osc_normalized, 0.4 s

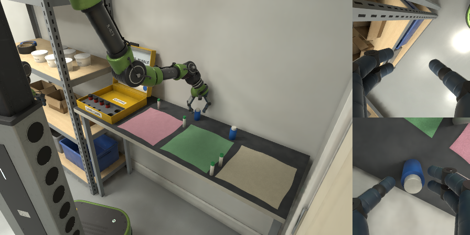R 512 -526 59, 0 0 -100, -27 96 0, 46, tips 0 -32 145, 12 31 147, -12 31 147. L 269 250 82, 47 8 -88, -87 -15 -48, 50, tips 0 34 145, 12 -32 147, -12 -32 147. Base. Camera -578 -662 718, 82 19 -54, 24 -97 2

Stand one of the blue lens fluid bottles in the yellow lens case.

[0.000, 0.000, 0.000, 0.000, 0.000, 0.000, 0.51, 0.000, 0.037, 0.000, 0.000, -0.042, 0.000, 0.000, -0.035, 0.000, 0.000, 0.000, 0.000, 0.000, 0.000, 0.000, 0.21, 0.000, 0.000, 0.000, 0.000, 0.000, 0.000, 0.000, 0.000, 0.000, 0.000, 0.000, 0.000]
